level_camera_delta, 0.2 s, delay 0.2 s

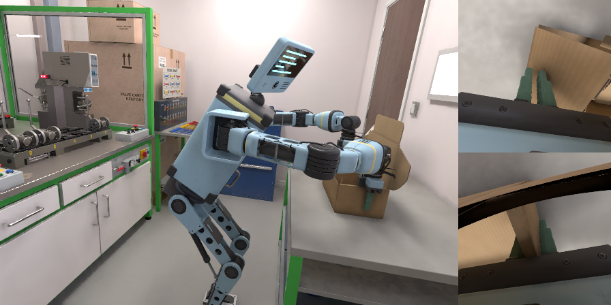R 554 439 952, 0 100 0, -18 0 -98, 17. L 621 385 1350, 0 100 -1, -17 -1 -99, 10. Base. Camera 485, 2 26 96, 100 -6 0

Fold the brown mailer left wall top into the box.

R500510500500500501499 L497471474500500500537
